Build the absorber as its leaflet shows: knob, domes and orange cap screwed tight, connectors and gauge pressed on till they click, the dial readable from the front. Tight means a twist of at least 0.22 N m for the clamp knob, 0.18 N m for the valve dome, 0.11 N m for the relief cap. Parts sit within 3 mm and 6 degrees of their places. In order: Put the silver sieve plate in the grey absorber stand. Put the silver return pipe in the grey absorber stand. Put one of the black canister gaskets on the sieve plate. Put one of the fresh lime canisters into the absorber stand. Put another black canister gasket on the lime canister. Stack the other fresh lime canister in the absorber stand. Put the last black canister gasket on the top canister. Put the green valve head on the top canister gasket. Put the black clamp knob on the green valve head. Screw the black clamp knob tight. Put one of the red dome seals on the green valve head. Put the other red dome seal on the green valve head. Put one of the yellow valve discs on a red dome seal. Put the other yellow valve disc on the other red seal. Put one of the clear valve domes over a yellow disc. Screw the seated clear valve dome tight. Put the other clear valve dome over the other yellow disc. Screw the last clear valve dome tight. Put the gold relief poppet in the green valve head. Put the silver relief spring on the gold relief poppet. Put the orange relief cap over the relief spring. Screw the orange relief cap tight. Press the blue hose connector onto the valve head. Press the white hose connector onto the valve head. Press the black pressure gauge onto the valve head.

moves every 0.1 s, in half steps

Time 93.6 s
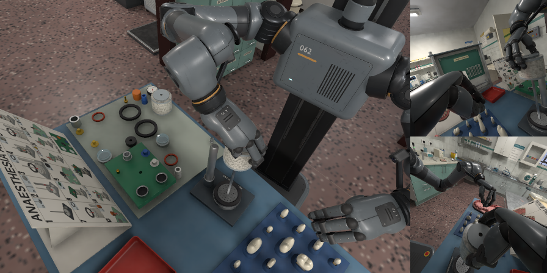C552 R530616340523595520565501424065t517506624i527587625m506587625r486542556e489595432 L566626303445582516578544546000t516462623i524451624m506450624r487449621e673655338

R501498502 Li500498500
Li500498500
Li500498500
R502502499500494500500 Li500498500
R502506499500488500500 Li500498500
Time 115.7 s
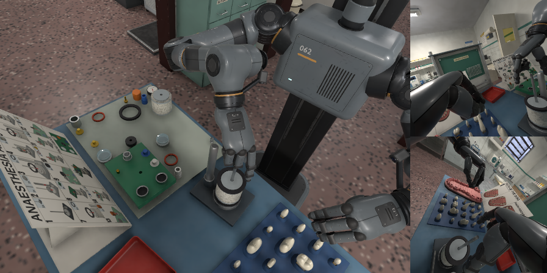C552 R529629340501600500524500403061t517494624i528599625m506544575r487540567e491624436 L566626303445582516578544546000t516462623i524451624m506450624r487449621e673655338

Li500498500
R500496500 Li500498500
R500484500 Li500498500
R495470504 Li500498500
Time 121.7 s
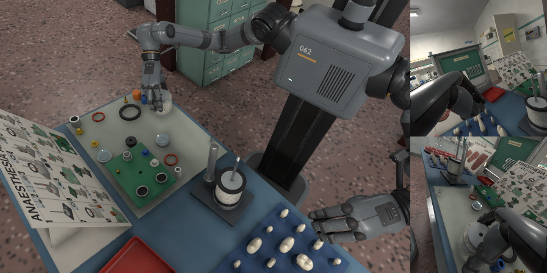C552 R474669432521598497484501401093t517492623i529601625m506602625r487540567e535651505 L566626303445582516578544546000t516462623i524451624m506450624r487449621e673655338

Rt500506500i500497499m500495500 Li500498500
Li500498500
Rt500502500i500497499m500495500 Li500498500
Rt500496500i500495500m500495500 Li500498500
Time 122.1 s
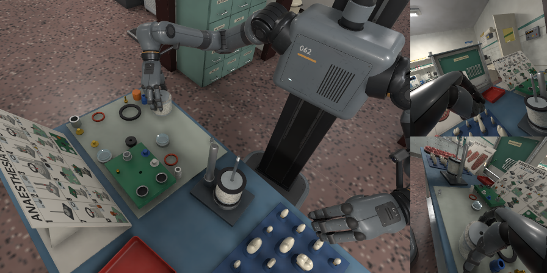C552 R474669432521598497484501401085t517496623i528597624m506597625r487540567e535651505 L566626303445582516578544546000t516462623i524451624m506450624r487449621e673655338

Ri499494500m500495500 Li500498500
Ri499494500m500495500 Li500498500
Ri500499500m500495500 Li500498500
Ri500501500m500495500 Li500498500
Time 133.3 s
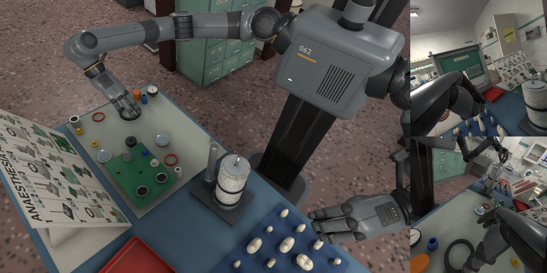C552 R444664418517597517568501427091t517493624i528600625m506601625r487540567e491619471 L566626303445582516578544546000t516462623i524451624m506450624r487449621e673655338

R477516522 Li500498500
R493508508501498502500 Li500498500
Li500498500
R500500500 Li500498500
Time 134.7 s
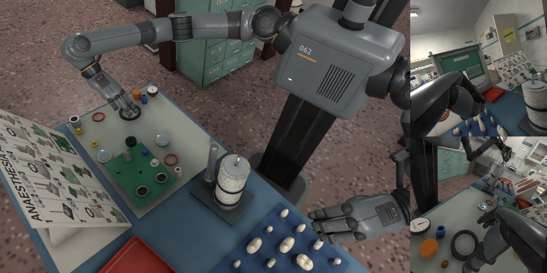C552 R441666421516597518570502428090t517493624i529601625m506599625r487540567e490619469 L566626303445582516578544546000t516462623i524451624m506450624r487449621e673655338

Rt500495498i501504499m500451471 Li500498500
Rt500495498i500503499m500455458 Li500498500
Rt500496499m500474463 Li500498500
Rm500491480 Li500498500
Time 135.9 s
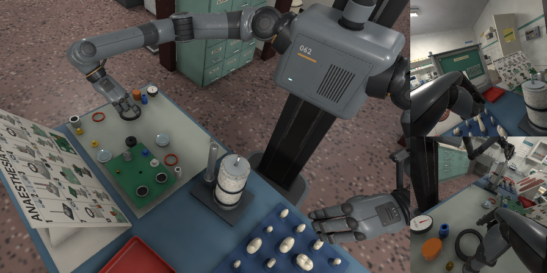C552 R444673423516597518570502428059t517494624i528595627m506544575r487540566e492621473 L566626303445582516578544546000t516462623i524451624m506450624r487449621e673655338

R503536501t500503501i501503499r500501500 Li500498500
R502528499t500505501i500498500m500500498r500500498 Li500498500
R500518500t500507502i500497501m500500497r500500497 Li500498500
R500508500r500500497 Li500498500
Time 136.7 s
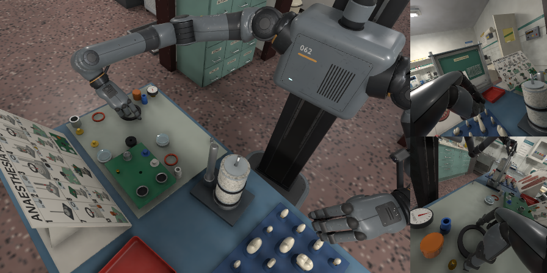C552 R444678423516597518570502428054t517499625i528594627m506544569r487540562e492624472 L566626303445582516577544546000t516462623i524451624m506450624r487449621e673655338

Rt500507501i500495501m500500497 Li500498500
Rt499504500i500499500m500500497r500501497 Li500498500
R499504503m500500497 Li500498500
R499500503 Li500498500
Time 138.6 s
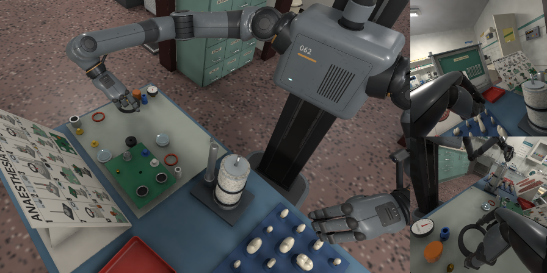C552 R444668423516597518570502428051t517502625i528593627m506545563r486543556e492620474 L566626303445582516578544546000t516462623i524451624m506450624r487449621e673655338

Li500498500
Ri500496500 Li500498500
Li500498500
Rt500504500 Li500498500
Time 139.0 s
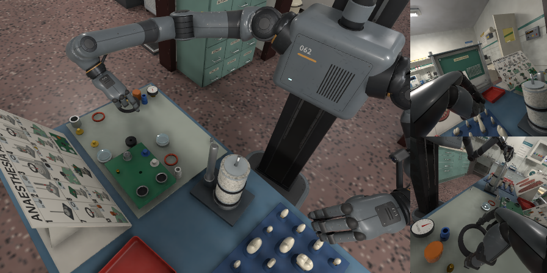C552 R444668423516597518570502428050t517502625i528592627m506545563r486543556e492620474 L566626303445582516578544546000t516462623i524451624m506450624r487449621e673655338

R503498496 Li500498500
R511492490t500505500i500496500 Li500498500
R521482479500502500500i500495500 Li500498500
R538466462500506500500e503484521 Li500498500
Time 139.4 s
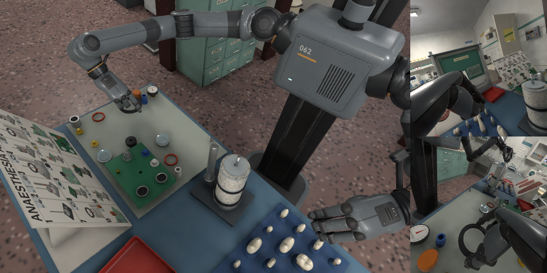C552 R447666420516597518569502427050t517502624i528592626m506545563r486543556e492620475 L566626303445582516578544546000t516462623i524451624m506450624r487449621e673655338

R553454448500508500500t501506500i500494500 Li500498500
R565446441500510500500 Li500498500
R567442435500510500500t501507500 Li500498500
R567442435500510500500t501508500i499493500 Li500498500
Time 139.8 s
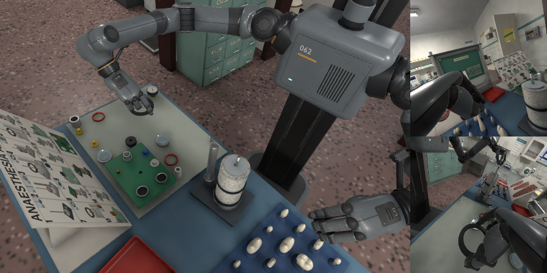C552 R459655408517597518564503424050t517503624i528592626m506545563r486543556e493616479 L566626303445582516578544546000t516462623i524451624m506450624r487449621e673655338

R566442434497510499500 Li500498500
R567444435497512499500e496486497 Li500498500
R567442435499510498500i499491501e494482492 Li500498500
R565444436499510498500e491488482 Li500498500
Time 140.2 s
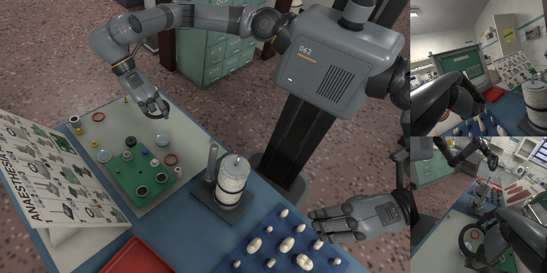C552 R476641392518597516558503418049t517503624i528592625m506545563r486543556e492612479 L566626303445582516578544546000t516462623i524451624m506450624r487449621e673655338

R567444435499510498500 Li500498500
R567444435498510501500 Li500498500
R567444435498510501500 Li500498500
R568444433499510498500 Li500498500
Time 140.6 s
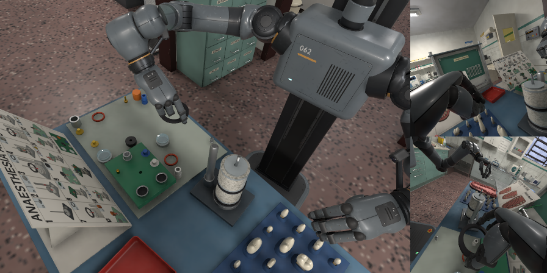C552 R490629378519597514551503414049t517503624i528592626m506545563r486543556e490611472 L566626303445582516578544546000t516462623i524451624m506450624r487449621e673655338

R568448433499510498500 Li500498500
R570454432498510501500 Li500498500
R573462430498510501500 Li500498500
R574472427499510498500 Li500498500
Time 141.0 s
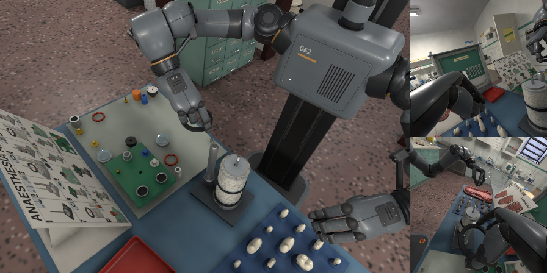C552 R506620362520597513545503411049t517503624i528592626m506545563r486543556e487610459 L566626303445582516578544546000t516462623i524451624m506450624r487449621e673655338

R578482426499510498500 Li500498500
R579492423498512501500 Li500498500
R577500424498510501500e503496432 Li500498500
R570508434497508499500 Li500498500
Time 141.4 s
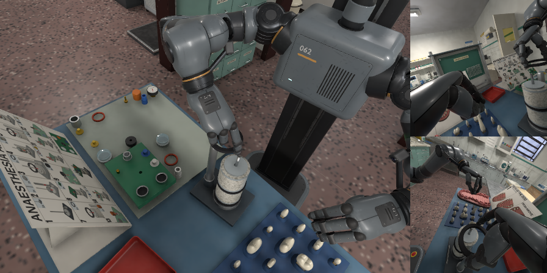C552 R521618348521597512538503408049t517503624i528592626m506545563r486543556e487610443 L566626303445582516578544546000t516462623i524451624m506450624r487449621e673655338

R557520447497508499500 Li500498500
R530540470 Li500498500
R507552492 Li500498500
R498548501 Li500498500
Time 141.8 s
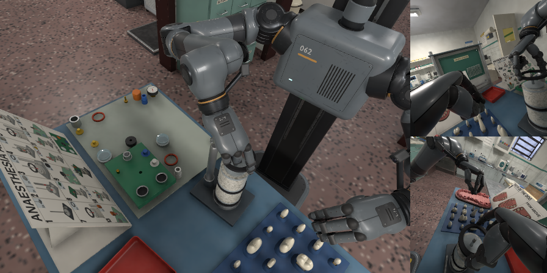C552 R529627340521597511535503406049t517503624i528592626m506545563r486543556e489613438 L566626303445582516578544546000t516462623i524451624m506450624r487449621e673655338

R496534502 Li500498500
R500518500 Li500498500
Li500498500
Li500498500
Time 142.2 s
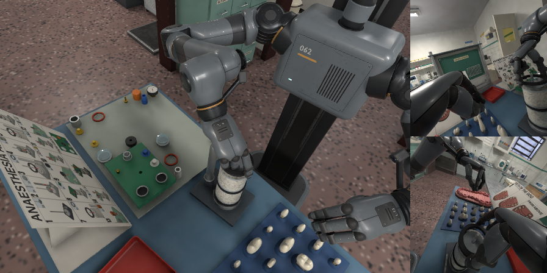C552 R528630340521597510535502406049t517503624i528592626m506545563r486543556e489615439 L566626303445582516578544546000t516462623i524451624m506450624r487449621e673655338

Li500498500
Li500498500
Li500498500
Li500498500
Li500498500
R501500502 Li500498500
R501506502 Li500498500
R503514501501500502500 Li500498500
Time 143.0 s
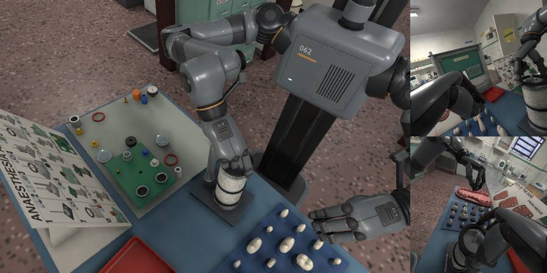C552 R528631340521597510535502406049t517503624i528592626m506545563r486543556e489615439 L566626303445582516578544546000t516462623i524451624m506450624r487449621e673655338

R503518501 Li500498500
R502516499 Li500498500
R500514500 Li500498500
R500512500 Li500498500
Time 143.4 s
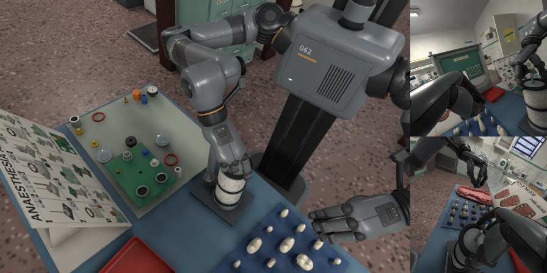C552 R529635340521597511535503406049t517503624i528592626m506545563r486543556e489617440 L566626303445582516578544546000t516462623i524451624m506450624r487449621e673655338

R499506498 Li500498500
Li500498500
R502500499 Li500498500
R504500500 Li500498500
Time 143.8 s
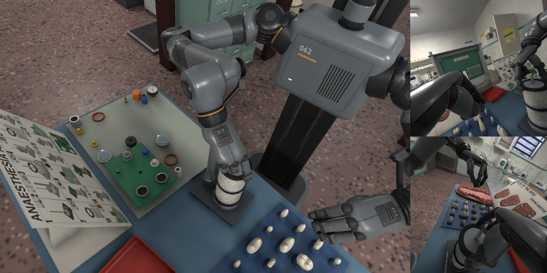C552 R529635340521597511535503406049t517502624i528592626m506545563r486543556e489617440 L566626303445582516578544546000t516462623i524451624m506450624r487449621e673655338

R504500503 Li500498500
R502500504 Li500498500
R500500504 Li500498500
R497500504 Li500498500
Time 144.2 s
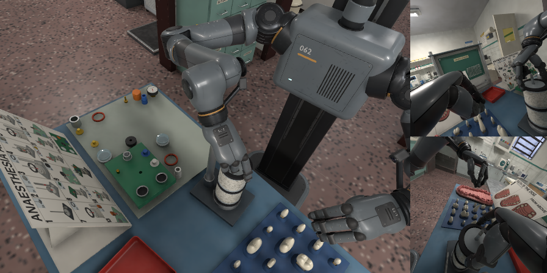C552 R529635340521597511535503406049t517503624i528592626m506545563r486543556e489617440 L566626303445582516578544546000t516462623i524451624m506450624r487449621e673655338

R496500500 Li500498500
Li500498500
Li500498500
R502500499 Li500498500
Li500498500
R502500499t502509500i499492500 Li500498500
Li500498500
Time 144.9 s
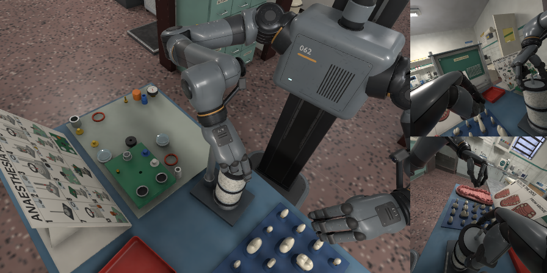C552 R529635340521597511535503406049t517502624i528592626m506545563r486543556e489617440 L566626303445582516578544546000t516462623i524451624m506450624r487449621e673655338

Li500498500
Rt500506501i499495501 Li500498500
Rt500501500i500498500 Li500498500
Rt499499500i500500501 Li500498500
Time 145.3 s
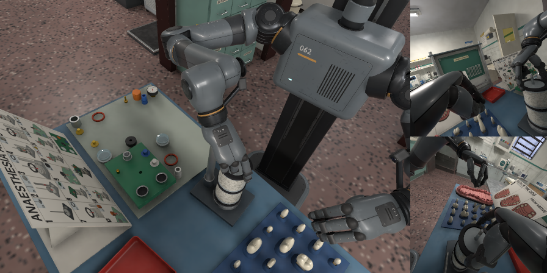C552 R529635340521597511535503406050t518503624i528592625m506545563r486543556e489617440 L566626303445582516578544546000t516462623i524451624m506450624r487449621e673655338

Rt500498500i500501500 Li500498500
Rt500498500i500502500 Li500498500
Rt500497500i500502500 Li500498500
Rt500492500i501506500m500499503r500499502 Li500498500
Rm500499507r500499505 Li500498500
Rm500498507r500499505 Li500498500
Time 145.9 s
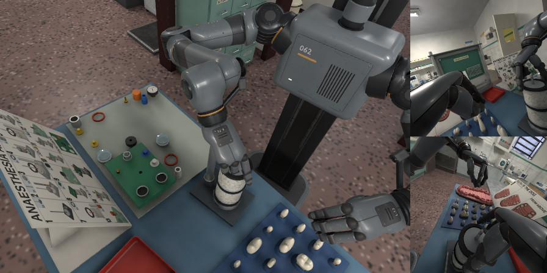C552 R529635340521597511535503406062t517494624i528599626m506544566r487542558e489617440 L566626303445582516578544546000t516462623i524451624m506450624r487449621e673655338

Rt500499500m500500507r500499505 Li500498500
R500496500m500500505r500499505 Li500498500
R500486500r500499505 Li500498500
R498472501t500504500i500498499m500500502r500499504 Li500498500
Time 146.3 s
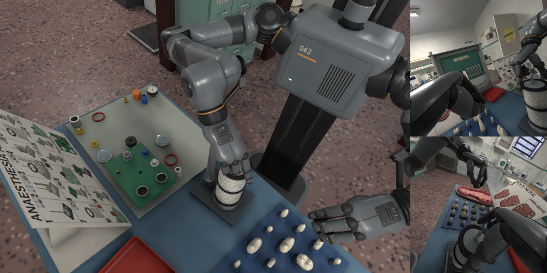C552 R529634340521597511535503406063t517492624i528600626m506543574r487541565e489617440 L566626303445582516578544546000t516462623i524451624m506450624r487449621e673655338

R491456504498500501500t499505500i499493499 Li500498500
R475450512496498502500t500505500i500495499 Li500498500
R443468525494494501500t500504500i500496500 Li500498500
R417490535490490502500t500501500i500498500 Li500498500
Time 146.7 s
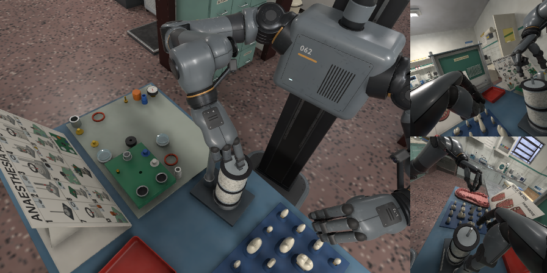C552 R523625343520598508537500407054t517498624i528593625m506543574r487540567e488614442 L567626303445582516577544546000t516462623i524451624m506450624r487449621e673655338

R406506540488488503500t500505501i500493501m500500499r500500499e496502557 Li500498500
R406512540488488503500t500502500i500499500m500500501r500501500e498498552 Li500498500
R410520538489488501500t500503500i500498500m500501500r500500499 Li500498500
R411530537489490501500t500497499i500502499m500500501r500500501 Li500498500
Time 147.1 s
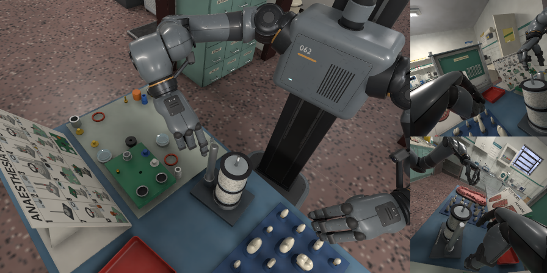C552 R500629352518598500546491412049t517502624i527590625m506544575r487541566e488614454 L566626303445582516578544546000t516462623i524451624m506450624r487449621e673655338

R413538536489490501500t500499500i500502500 Li500498500
R416542537487488502500i500502500 Li500498500
R416544537487488502500t500501500 Li500498500
R415546536489490501500 Li500498500
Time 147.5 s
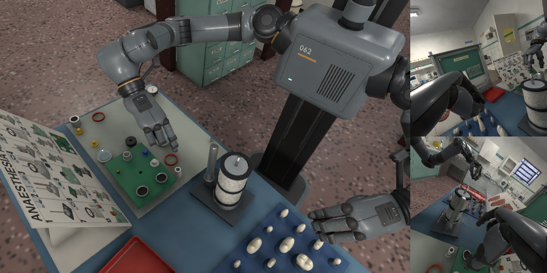C552 R483637359517598493553484416051t517500624i528592625m506544575r487540567e489619461 L566626303445582516578544546000t516462623i524451624m506450624r487449621e673655338

R417546535489490501500 Li500498500
R417544535490490502500 Li500498500
R415544536490490502500 Li500498500
R419544534489488501500 Li500498500
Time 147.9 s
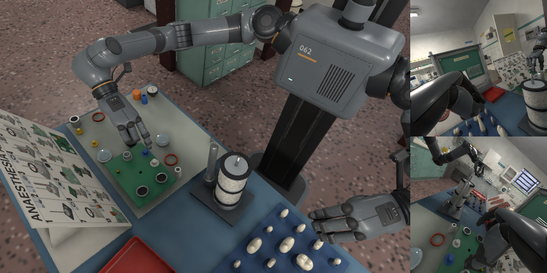C552 R465647367518597486559478422050t517501624i528592625m506544575r487540567e490622461 L566626303445582516577544546000t516462623i524451624m506450624r487449621e673655338

R424540531489490501500 Li500498500
R437534525492492502500 Li500498500
R456524519495494503500 Li500498500
R475514512 Li500498500
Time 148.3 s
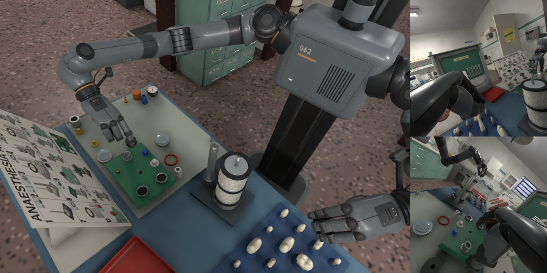C552 R451654372519596480564472428050t517501624i528592625m506543575r487540567e490623454 L566626303445582516578544546000t516462623i524451624m506450624r487449621e673655338

Li500498500
R498500501 Li500498500
Li500498500
R500500500498500501500 Li500498500
Li500498500
